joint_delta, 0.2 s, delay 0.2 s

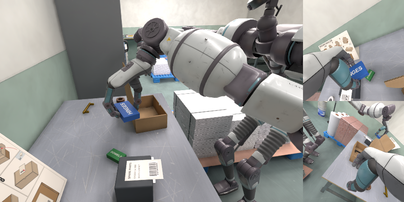R joints 65 92 -32 107 126 -76 -69, 545 -488 179, 0 0 -100, 17 99 0, 61, tips 21 17 153, 30 99 154, 6 99 154. L joints 111 34 -67 103 48 -95 68, 813 75 230, 1 -1 -100, -99 -15 -1, 50, tips 22 -20 153, 30 -91 154, 6 -91 155. Torso joints 376. Base. Camera 892 564 496, -30 -84 -44, -94 34 -2

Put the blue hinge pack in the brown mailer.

R500500500501499499501499t500500500i500500500m500499500 L519509527600564460494485t501484498i500510498m500506499
